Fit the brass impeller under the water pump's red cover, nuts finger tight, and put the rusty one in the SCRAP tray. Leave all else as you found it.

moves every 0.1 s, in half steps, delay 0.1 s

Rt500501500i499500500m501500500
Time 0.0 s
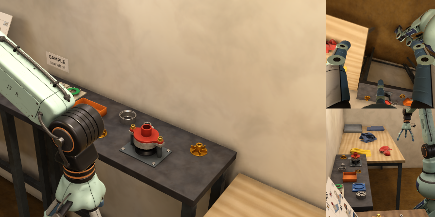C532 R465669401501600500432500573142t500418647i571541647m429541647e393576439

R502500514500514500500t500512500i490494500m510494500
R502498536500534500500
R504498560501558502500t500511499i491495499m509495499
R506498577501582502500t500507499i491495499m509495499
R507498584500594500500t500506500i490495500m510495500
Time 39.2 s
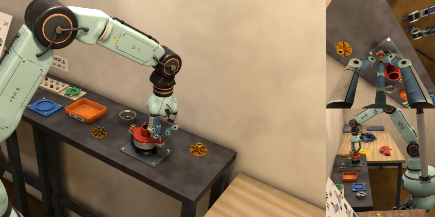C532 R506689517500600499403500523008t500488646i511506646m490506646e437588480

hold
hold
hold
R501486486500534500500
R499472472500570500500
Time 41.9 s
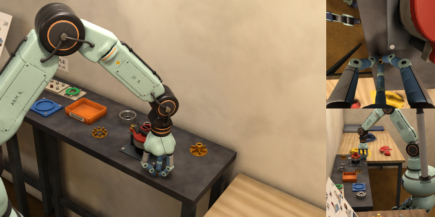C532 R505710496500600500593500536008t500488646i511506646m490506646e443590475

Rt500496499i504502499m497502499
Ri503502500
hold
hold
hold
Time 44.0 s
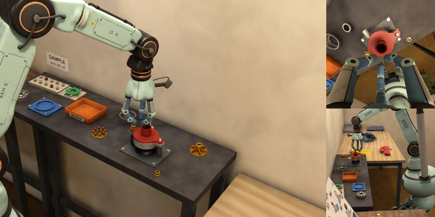C532 R488680525500600499474500404019t500482647i515509646m484509647e425581477

R476512539502552499500
R486508520501528502500
R497502505501510502500
hold
R500500500
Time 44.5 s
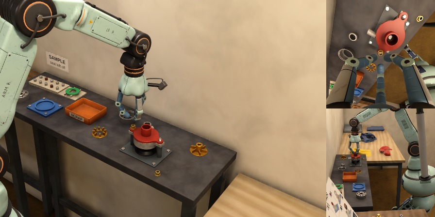C532 R483682532500600500443500418019t500482647i515509646m484509647e425582480

R500504500499498498500
R498524501496498493500
R498542501494498490500
R498542501493498492500
R500534500
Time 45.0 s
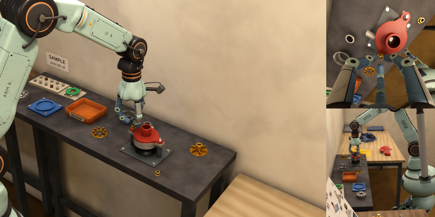C532 R483687532504600497444500417019t500482647i515509646m484509647e425582481

R499518498
R499506498
R500500500
Rt500505500i497498501m505497500
hold
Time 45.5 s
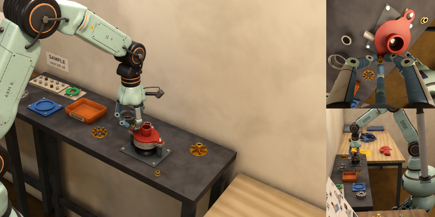C532 R483692532506600496444500417019t500482647i515509646m484509647e426584483

Rt500505500i496498500
Rt500505500i495497500m505497500
Rt500500499i495497500m501499500
Rt500503498i496498497m505497497
Rt500509495i489494492m512493492
Rt500514493i484491488m518490488
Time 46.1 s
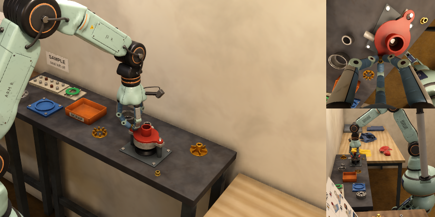C532 R483691532506600496444500417010t500486647i511506648m488506648e426584483

Rt500511495i487493492m514492492
hold
hold
R500500500500484500500
R500500500498464501500
R500500500497434503500
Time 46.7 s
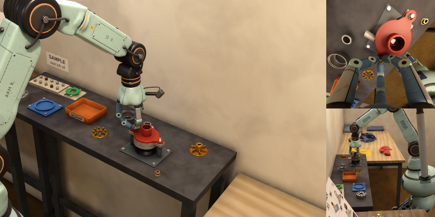C532 R483692532506600496449500414008t500488646i510506646m489506647e426584483

R500500500494404502500i488491492m515493491
R500498500493392504500t500511494i487490491m516492490
R500498500494388505500t500513493i485489490m518491489
R500500500494388505500i484489489m519491488
R500498500494388505500t500514493i483489489m519490488
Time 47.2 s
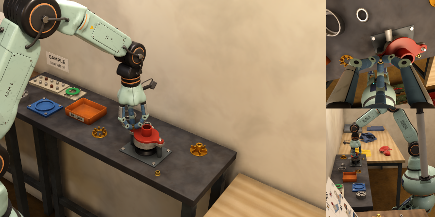C532 R483692532506600496531495405008t500488646i510506646m490505646e426584483

R500498500494390505500
R500498500494390505500
R500498500494390505500i483488489
R500498500494388505500
R500498500494388505500
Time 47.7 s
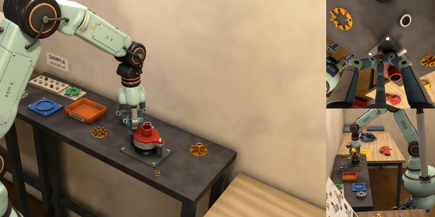C532 R483692532505600496598494481007t500489646i510506646m489506647e426584483

R500500500493388504500
R500500500493390504500i484488489m520490487
R500498500494390505500
R500498500494388505500
R500500500494388505500
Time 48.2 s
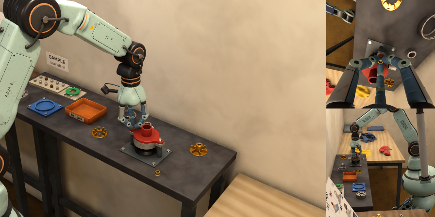C532 R483692532506600496565499576007t500488646i510506646m489505647e426584483

R500500500493390504500
R500498500493390504500
R500498500494388505500
R500500500494388505500
R500500500493388504500
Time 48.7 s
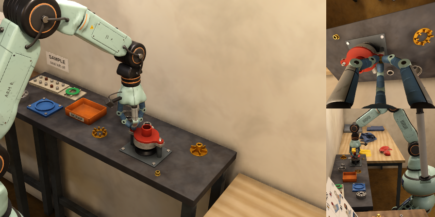C532 R483691532505600496465505594007t500488646i510506646m490505646e426583483

R500498500493388504500
R500498500494390505500
R500500500494396505500t500511494i488492492m515493491
R500500500497436503500t500504498i496497497m505497497
R500500500498478501500t500499500i501500500m499501500
